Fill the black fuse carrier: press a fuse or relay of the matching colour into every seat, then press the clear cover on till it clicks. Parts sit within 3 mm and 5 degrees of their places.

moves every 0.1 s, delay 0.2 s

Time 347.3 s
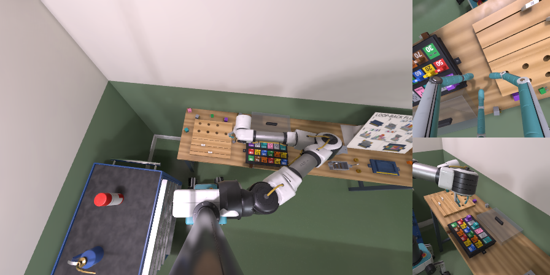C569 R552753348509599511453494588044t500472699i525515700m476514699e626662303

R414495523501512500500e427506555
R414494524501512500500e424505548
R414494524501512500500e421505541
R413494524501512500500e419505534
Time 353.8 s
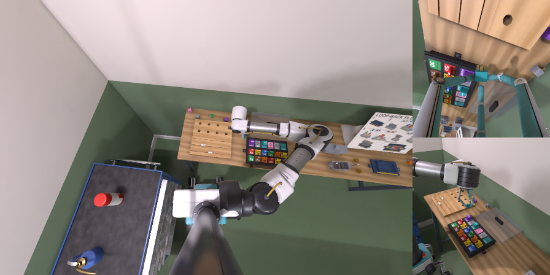C569 R576751353538593500530487595026t500478699i518511699m487507698e622661309

R585493483502509493500e533496441
R584494483502509493500e528497442
R585493483502509493500e524497443
R585494483502509493500e520497445
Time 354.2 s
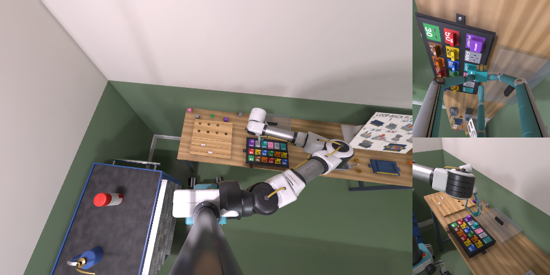C569 R604748347543590498538484591026t500478699i518511699m487507698e635658291

R585494483503508493500e516497448
R583495483503508493500
R579498484503508493500
R572504485502507494500
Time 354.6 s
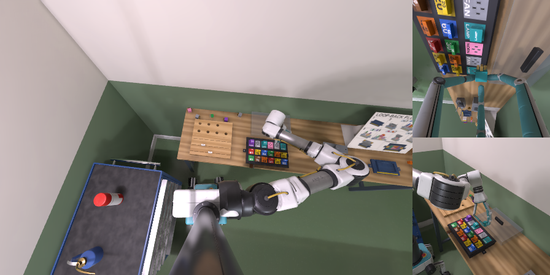C569 R632747342549587495546479586026t500478699i518511699m487507698e641658273

R558513488502506495500
R544520491502504496500
R526526494
R513527496
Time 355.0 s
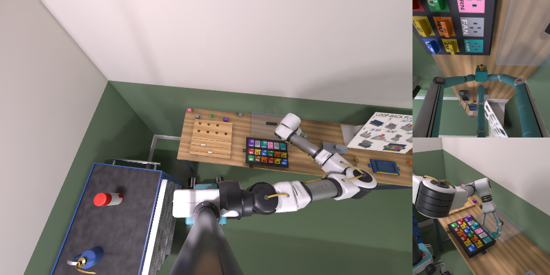C569 R655749338554584493551474582026t500478699i518511699m487507698e644658261

R504527498
R500526499
R499526499
R498525499
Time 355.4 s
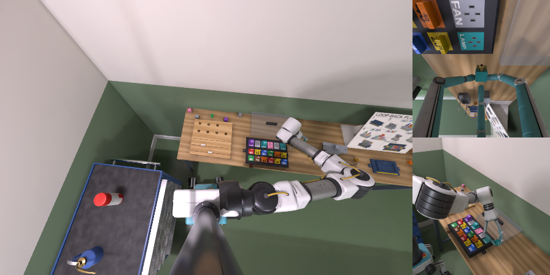C569 R660760337555583493552472581026t500478699i518511699m487507698e643659262

R493519499
R488511500
R488502500501500502500
R491496500501500504500
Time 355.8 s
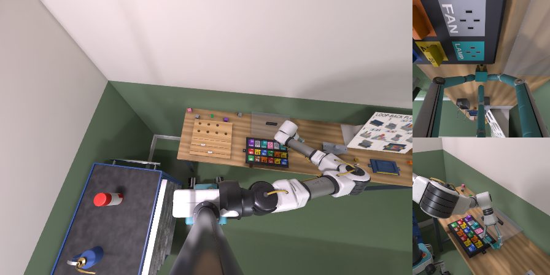C569 R660767337555583493552472581026t500478699i518511699m487507698e643661265

R495492500501500508500
R497488500501500511500
R497485499502500515500
R495484499502500517500
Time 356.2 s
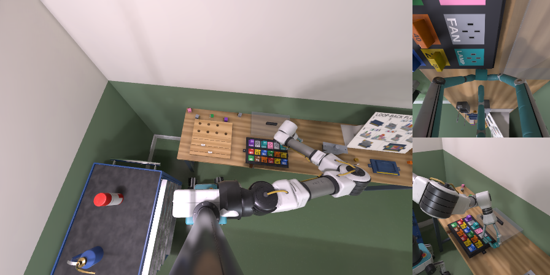C569 R657766337549587494554475581026t500478699i518511699m487507698e643660263

R492485499502500518500
R490488500502500518500
R492492501502500513500
R495493500
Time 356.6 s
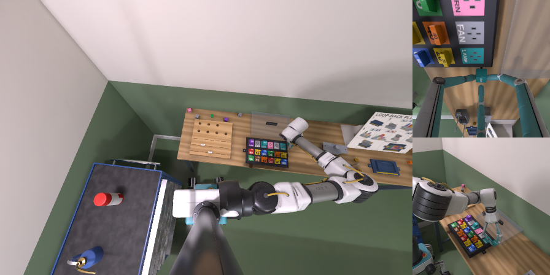C569 R654763338534594496557483580026t500478699i518511699m487507698e644658258

R497488499500500501500
R494481497499500497500
R478477494498500488500
R461478491498500480500
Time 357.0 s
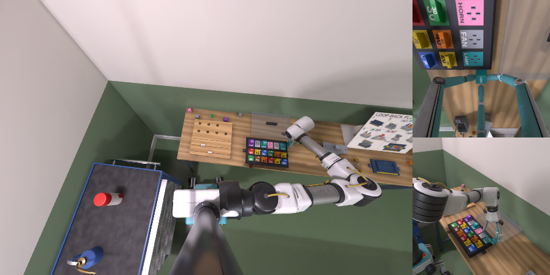C569 R652760338526596497558487580026t500478699i518511699m487507698e644657255

R459490491498500479500
R470502494498500485500
R486507497499501492500
R495506498
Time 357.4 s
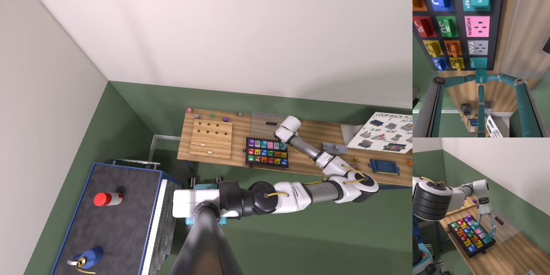C569 R643755335545589495555477581026t500478699i518511699m487507698e644658260

hold
hold
hold
R498500500500499504500
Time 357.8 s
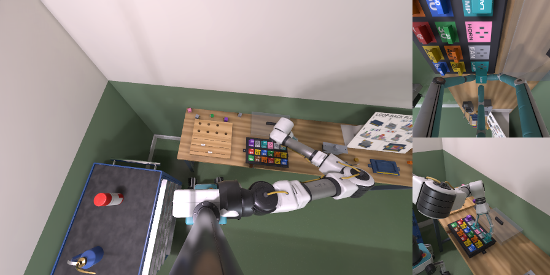C569 R642757335548588494555476580026t500478699i518511699m487507698e644659262

R497501502499498507500
R498502502
R499503501500499504500
R499503500
R500503499
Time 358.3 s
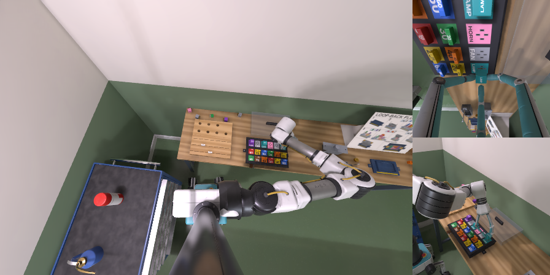C569 R641757336543590494555479581026t500478699i518511699m487507698e644659261

R500502499
R501502499
hold
R500501499
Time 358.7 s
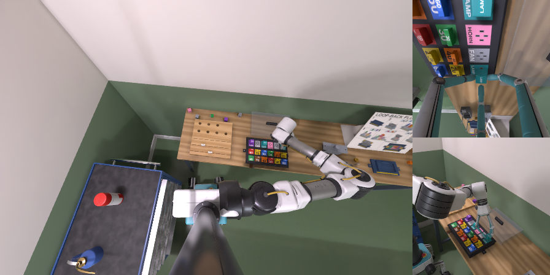C569 R641759336542591494555480581026t500478699i518511699m487507698e644659261

R499501499
R498502499
R498502499
hold
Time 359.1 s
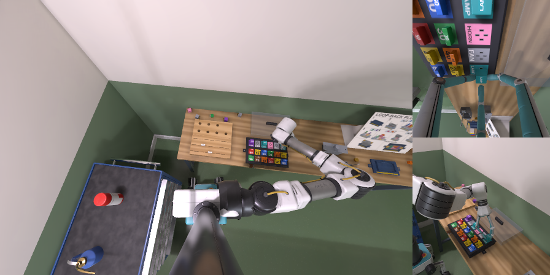C569 R642760336542591494555480581026t500478699i518511699m487507698e644659261

hold
hold
Rt500506499i491492497m505497498
Rt500511497i486489495m510494496
R499501498i485488494m510494496
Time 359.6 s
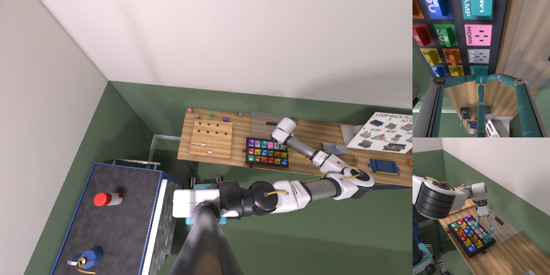C569 R642760336542591494555480581026t500479699i518511699m487507698e644659262

R499502498t500512497m508496498
R498504498i486487494m505498499
R498506499
R498507499t500510497i487485494
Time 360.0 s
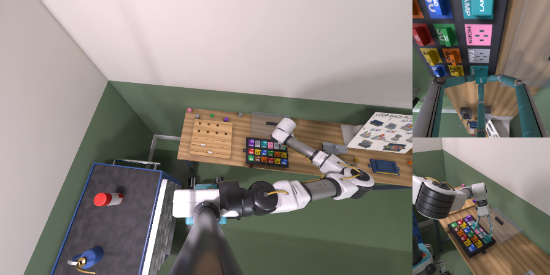C569 R642760336542591494555480581020t500480698i516512699m492504696e644659262

R498508499
R498508499i488485495
hold
Ri489484494
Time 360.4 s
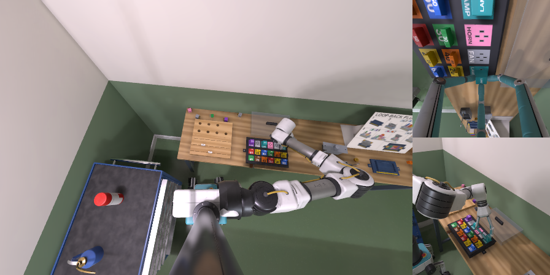C569 R642761336542590494554479581020t500480698i516512699m492505695e644659263

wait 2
R499505498t500505499i494492498m502499500
R499503498t500501500i500500501m500500501
R499502498t500499500i501501500m499501500
R499500499t500498500i502500500
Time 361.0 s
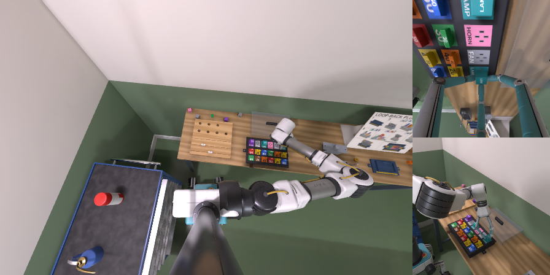C569 R642761337543590494554479581021t500480698i516512699m491505695e644659263

R499499499m499501501
R499498498
R499498498
R499498498m499501501
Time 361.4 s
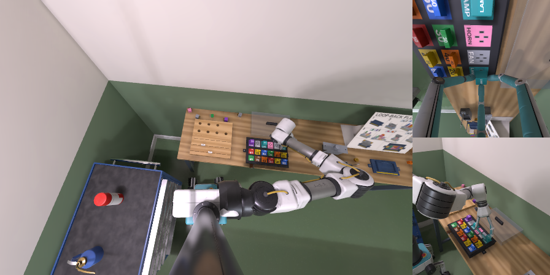C569 R642761336542591494555480581024t500477698i518513699m491506695e644659262

R499496499500500501500
R500493499501500502500
R501489499501500506500m499500500
R501487498502500510500
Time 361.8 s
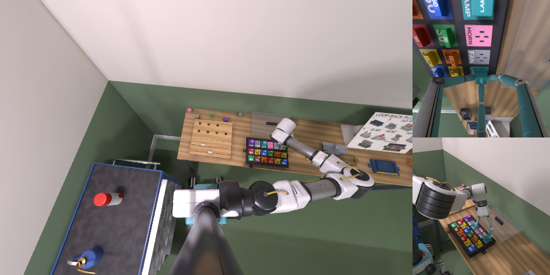C569 R642761336541591494555480581025t500477698i518513699m490507696e644659261

R503487498502501514500
R503489498503501516500
R504493499503501517500i501500500m495503501
R503496499503501516500t500500501m492504503
